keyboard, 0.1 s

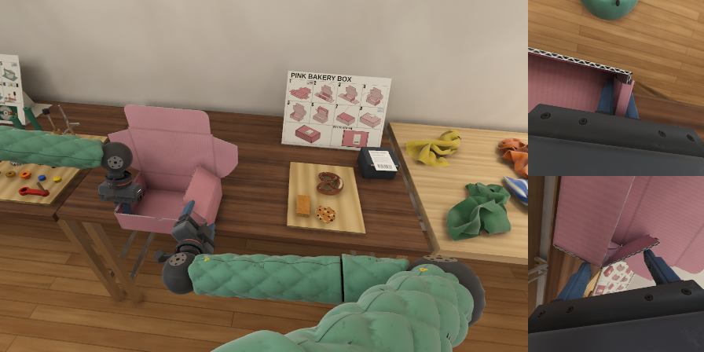R -158 645 518, 1 25 97, -55 -81 21, 85. L -414 726 567, -5 95 -31, -100 -2 9, 9. Base. Camera 1528, 2 68 73, 100 -3 0

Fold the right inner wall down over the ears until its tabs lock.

R> a2 f1 k2 q2 l2 x1 L> x9
